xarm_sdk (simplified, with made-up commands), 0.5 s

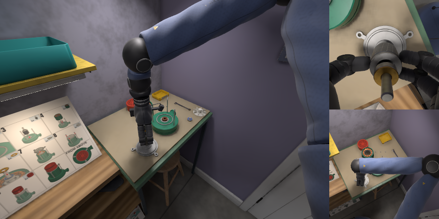R 548 12 93, -1 1 -100, -100 -6 1, 41, tips 0 -32 159, 15 32 161, -15 32 160. Base. Head -8 36. Camera 142 -16 534, 80 -12 -59, -15 -99 0
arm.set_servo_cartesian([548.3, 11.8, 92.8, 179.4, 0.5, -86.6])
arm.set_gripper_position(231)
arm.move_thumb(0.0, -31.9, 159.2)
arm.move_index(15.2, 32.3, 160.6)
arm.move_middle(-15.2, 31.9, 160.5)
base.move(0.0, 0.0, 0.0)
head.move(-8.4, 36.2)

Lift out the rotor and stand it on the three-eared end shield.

arm.set_servo_cartesian([548.7, 12.1, 103.5, 179.4, 0.6, -87.7])
arm.set_gripper_position(263)
arm.move_thumb(0.0, -34.5, 158.9)
arm.move_index(15.2, 35.3, 161.1)
arm.move_middle(-15.2, 34.9, 160.9)
head.move(-8.3, 36.2)
